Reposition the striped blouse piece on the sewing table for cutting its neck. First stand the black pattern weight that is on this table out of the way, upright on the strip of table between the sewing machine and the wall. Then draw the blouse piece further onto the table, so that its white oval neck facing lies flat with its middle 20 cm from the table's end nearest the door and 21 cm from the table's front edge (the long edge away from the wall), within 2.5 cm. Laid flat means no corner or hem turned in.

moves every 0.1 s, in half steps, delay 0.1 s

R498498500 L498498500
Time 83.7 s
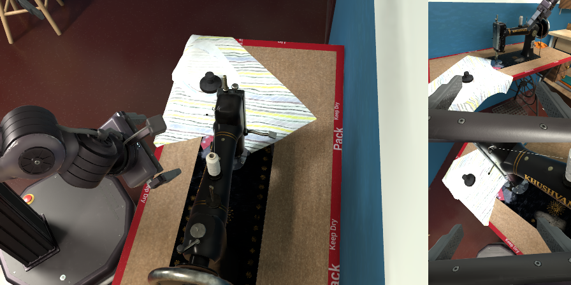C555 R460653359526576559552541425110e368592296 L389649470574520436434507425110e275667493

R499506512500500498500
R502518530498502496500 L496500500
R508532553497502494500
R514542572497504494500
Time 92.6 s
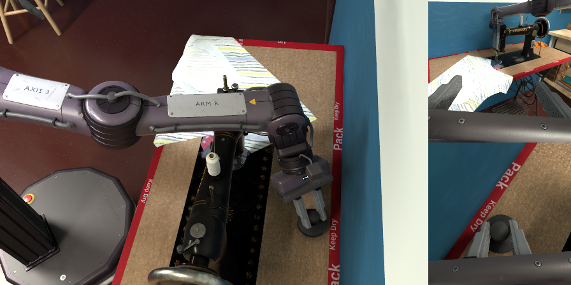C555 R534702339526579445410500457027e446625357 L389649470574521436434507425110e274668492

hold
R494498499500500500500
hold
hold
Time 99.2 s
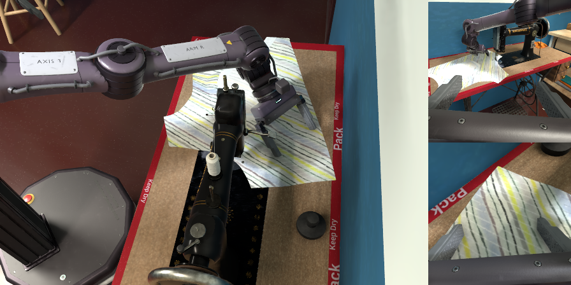C555 R532708395545570445422500437110e442632389 L389649471574520436434507425110e274667492

hold
R495486495
R492464501498500502500
R492436519496500498500
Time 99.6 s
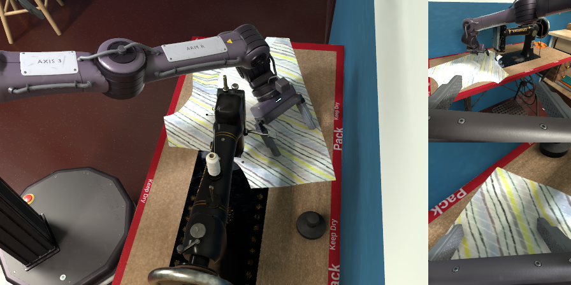C555 R531706395544570444422499437110e443631389 L389649471574521436434506425110e274667492

R488420535493500495500
R486416547491500495500
R486420553491500493500
R486432549491500493500
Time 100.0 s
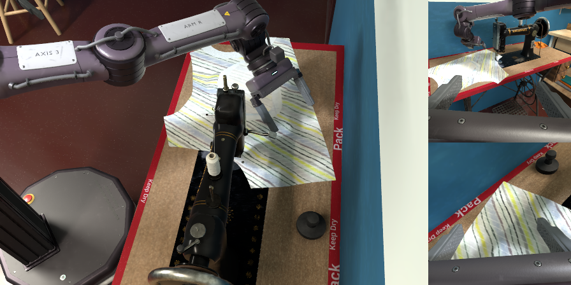C555 R530690403547566441422499437110e443625392 L389649470574520436434507425110e274667492

R489446541493500495500e487484539
R490462531495500495500e491494523
R492476517496500496500e494498513
R495486507e497500506
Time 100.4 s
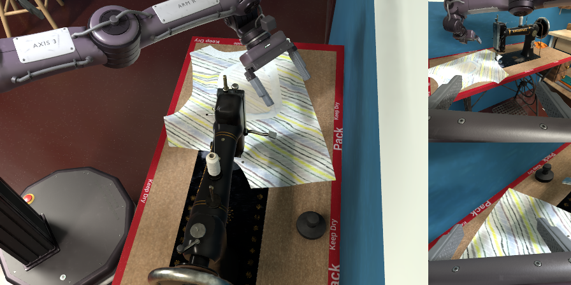C555 R528680412550561438422499437110e441621400 L389649471574520436434507425110e274667492

R496494502498500500500
hold
hold
hold
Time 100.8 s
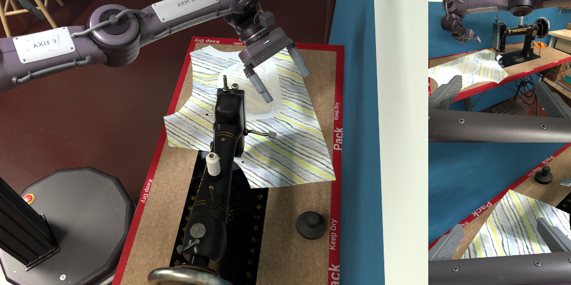C555 R527678413550560437422499437110e441621400 L389649471574520436434507425110e274667492

hold
R496498496
hold
R496500496
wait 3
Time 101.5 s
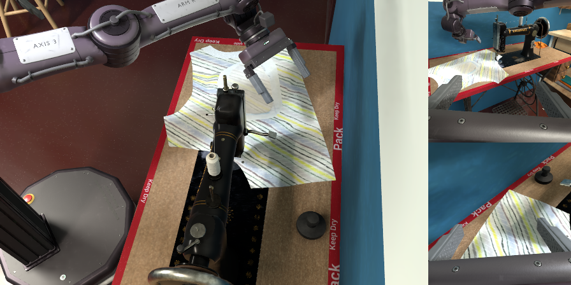C555 R528679413550560437422499437110e441621400 L389649471574520436434507425110e274667492

hold
hold
hold
hold
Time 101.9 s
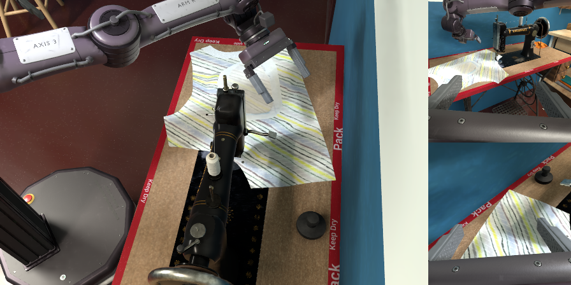C555 R528679413550560437422499437110e441621400 L389649471574520436434507425110e274667492

hold
hold
hold
hold
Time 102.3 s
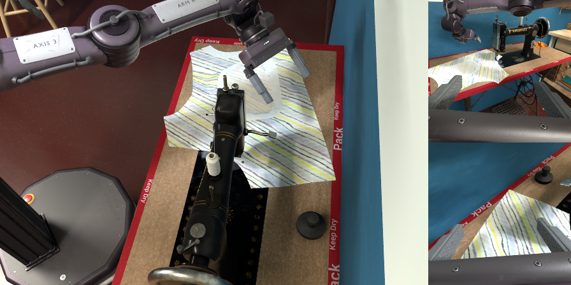C555 R528679413550560437422499437110e441621400 L389649471574520436434507425110e274667492

done
